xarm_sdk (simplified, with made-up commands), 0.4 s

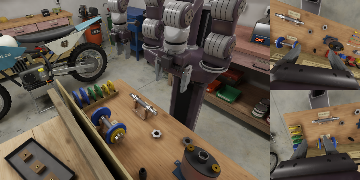R 318 -165 1208, -2 0 -100, 6 100 0, 54. L 381 160 1220, 0 0 -100, 0 100 0, 94. Base. Camera 785 401 1554, -54 -57 -62, -70 71 -5
right.set_servo_cartesian([317.9, -164.5, 1207.6, -179.9, -1.0, 176.4])
right.set_gripper_position(488)
left.set_servo_cartesian([380.9, 159.6, 1220.5, 180.0, 0.0, 180.0])
left.set_gripper_position(850)
base.move(0.0, 0.0, 0.0)

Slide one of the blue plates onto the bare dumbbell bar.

right.set_servo_cartesian([346.7, -193.3, 1194.3, -178.2, -3.3, 160.9])
right.set_gripper_position(308)
left.set_servo_cartesian([381.9, 159.6, 1220.1, 180.0, 0.0, 180.0])
base.move(-0.2, -0.1, 0.0)
